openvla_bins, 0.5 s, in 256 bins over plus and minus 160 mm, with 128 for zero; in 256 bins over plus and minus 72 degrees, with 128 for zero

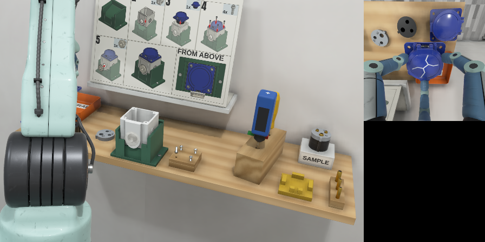R -342 -113 1175, -6 89 45, -66 -37 65, 64, tips 0 -40 146, 36 21 146, -33 20 146. Base. Camera 591, 6 -89 -46

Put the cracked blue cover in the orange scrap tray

116 113 181 128 128 128 88 128 128 128 128 128 128 128 128 128 128 128 128
